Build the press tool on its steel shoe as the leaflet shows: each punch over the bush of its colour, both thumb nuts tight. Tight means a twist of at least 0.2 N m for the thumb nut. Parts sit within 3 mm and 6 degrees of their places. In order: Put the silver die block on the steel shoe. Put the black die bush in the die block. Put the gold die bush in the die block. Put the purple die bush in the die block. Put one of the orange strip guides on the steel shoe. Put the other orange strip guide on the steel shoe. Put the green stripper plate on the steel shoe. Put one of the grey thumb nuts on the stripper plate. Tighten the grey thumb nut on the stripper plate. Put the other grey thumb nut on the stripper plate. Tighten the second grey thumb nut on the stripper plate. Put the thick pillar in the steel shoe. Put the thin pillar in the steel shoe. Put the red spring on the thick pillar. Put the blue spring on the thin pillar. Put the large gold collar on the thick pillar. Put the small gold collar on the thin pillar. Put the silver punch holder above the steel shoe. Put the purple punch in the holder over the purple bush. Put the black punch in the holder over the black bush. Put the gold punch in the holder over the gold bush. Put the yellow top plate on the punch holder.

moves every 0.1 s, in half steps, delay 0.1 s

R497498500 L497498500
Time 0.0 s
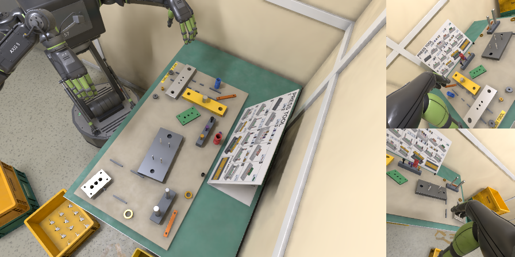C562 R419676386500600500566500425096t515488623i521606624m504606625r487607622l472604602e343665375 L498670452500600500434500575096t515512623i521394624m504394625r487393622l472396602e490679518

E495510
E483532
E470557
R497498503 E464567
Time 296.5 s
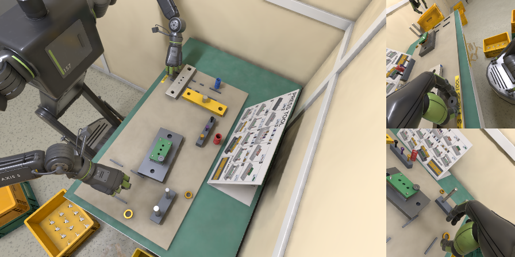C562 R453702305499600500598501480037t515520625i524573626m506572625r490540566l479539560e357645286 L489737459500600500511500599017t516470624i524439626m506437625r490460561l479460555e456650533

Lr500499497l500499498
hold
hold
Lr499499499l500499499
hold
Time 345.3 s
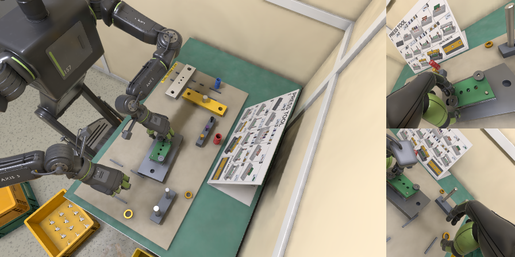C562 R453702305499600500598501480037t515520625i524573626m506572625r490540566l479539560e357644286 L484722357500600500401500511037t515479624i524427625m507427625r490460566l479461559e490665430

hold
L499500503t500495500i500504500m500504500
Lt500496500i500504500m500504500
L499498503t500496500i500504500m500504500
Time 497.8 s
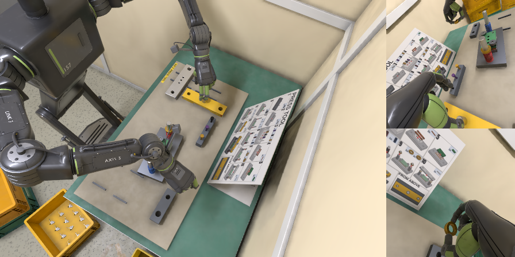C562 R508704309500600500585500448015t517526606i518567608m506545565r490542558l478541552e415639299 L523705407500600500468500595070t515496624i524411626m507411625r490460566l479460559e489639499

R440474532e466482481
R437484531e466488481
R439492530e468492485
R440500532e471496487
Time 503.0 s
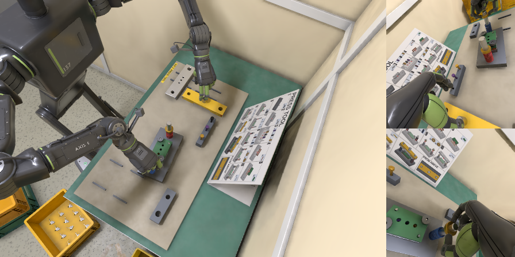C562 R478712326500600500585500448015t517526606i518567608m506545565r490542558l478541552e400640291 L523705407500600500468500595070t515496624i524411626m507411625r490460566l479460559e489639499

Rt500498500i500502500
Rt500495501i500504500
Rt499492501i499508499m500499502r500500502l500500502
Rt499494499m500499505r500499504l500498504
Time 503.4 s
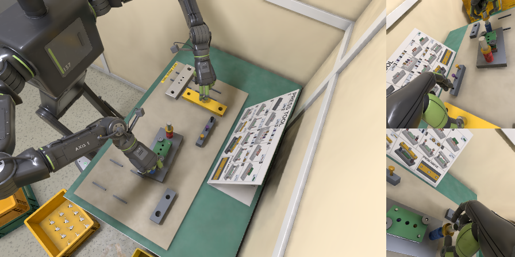C562 R478712326500600500585500448020t517522607i517570608m506545565r490542558l478541552e400640291 L523705407500600500468500595070t515496624i524411626m507411625r490460566l479460559e489639499

Rt499498499m500500506r500499504l500499503
Ri500501500m500500506r500499505l501498503
Rm500500505l501499503
hold
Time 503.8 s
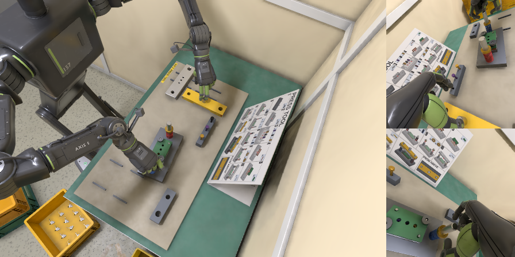C562 R478712326500600500585500448026t516519607i516576608m506544572r490540564l479539557e400640291 L523705407500600500468500595070t515496624i524411626m507411625r490460566l479460559e489639499

Rr500500502l500500502
Rr500500501
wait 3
R498494501
R498474501
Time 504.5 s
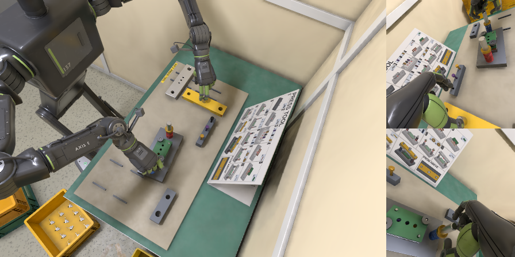C562 R478712326500600500585500448026t516519607i517575608m506544574r490540566l479539559e400640291 L523705407500600500468500595070t515496624i524411626m507411625r490460566l479460559e489639499

R497454499
R496444500e491468500
R496446502
R496466502
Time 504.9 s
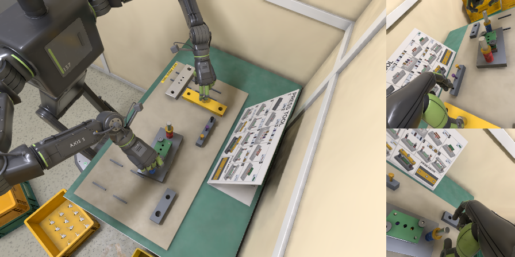C562 R478702326500600500585500448026t516519607i517575608m506544574r490540566l479539559e399636290 L523705407500600500468500595070t515496624i524411626m507411625r490460566l479460559e489639499

hold
hold
R499500498
R496498497 L496498502t500502500i500498500m500498500
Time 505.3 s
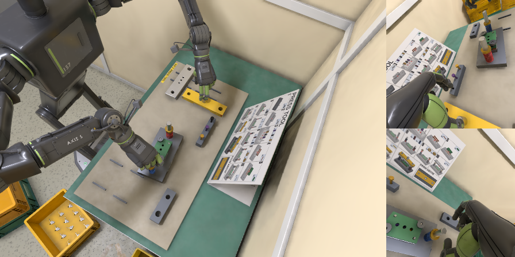C562 R478700326500600500585500448026t516519607i517575608m506544574r490540566l479539559e398634291 L523705407500600500468500595070t515496624i524411626m507411625r490460566l479460559e489639499

R491496491500496500500 L492498511502494499500
R486494480500494500500 L486498522502486499500
R480492468500492500500 L479500535500480500500
R473490460499488498500 L475502544500474500500
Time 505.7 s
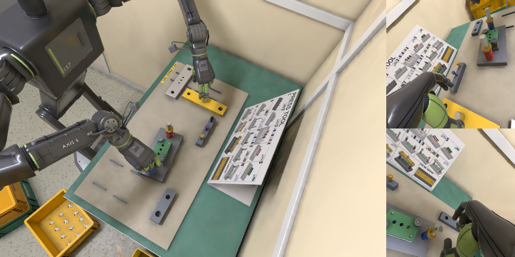C562 R476699322499600500587501450026t516519607i517575608m506544574r490540566l479539559e395634289 L522705411500600500462500592073t515498624i524409626m507409625r490460566l479460559e488639501

R472492456499488498500 L472504547500470500500
R473494453500488500500 L475504548500470500500
R473494453500488500500e446502491 L475506548500472500500
R473496455500488500500 L475510548500472500500
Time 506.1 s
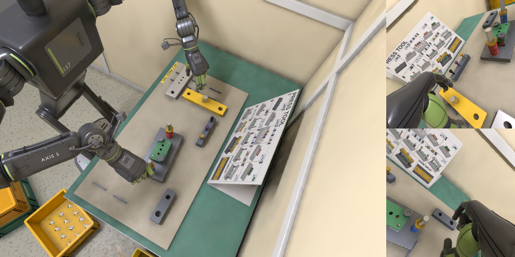C562 R470698312500600500591500459026t516519607i517575608m506544574r490540566l479539559e383636286 L516706421500600500442500582074t515498624i524409626m507409625r490460566l479460559e481640511

R472498456500490500500 L472510547500470500500
R471498454500490500500 L472512547500470500500
R470498452500490500500 L472522547500472500500
R469498455500490500500 L470534548501472502500
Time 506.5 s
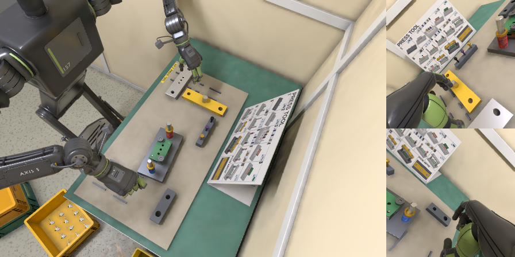C562 R464698302500600500594500466026t516519607i517575608m506544574r490540566l479539559e371637285 L510709431501600499426501567074t515498624i524409626m507409625r490460566l479460559e474644520

R469498455500490500500 L471546550501470502500
R472498456500490500500 L472552547502472499500
R478498464500492500500 L475546539502478499500
R483498475 L481534529500484500500
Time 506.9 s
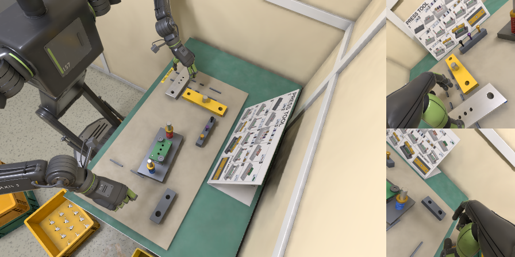C562 R458698293500600500596500474026t516519607i517575608m506544574r490540566l479539559e361640285 L504720442500600500413500550074t515498624i524409626m507409625r490460566l479460559e467648525

R490500489500498500500 L490516516
R496500497 L496504504500498500500
hold
hold
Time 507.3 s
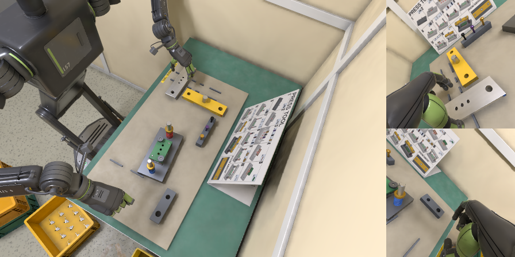C562 R457698290500600500597500475026t516519607i517575608m506544574r490540566l479539559e358641286 L503723445500600500411500545074t515498624i524409626m507409625r490460566l479460559e465649527

hold
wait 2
R497496504
hold
R498498501
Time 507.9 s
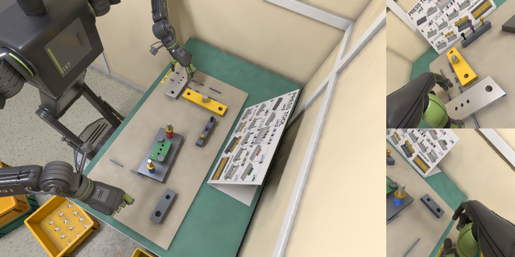C562 R457698290500600500597500475026t516519607i517575608m506544574r490540566l479539559e358641286 L503723444500600500411500545074t515498624i524409626m507409625r490460566l479460559e465649527

hold
L497498499
L497502499
L498508501
L499518503
L498524501
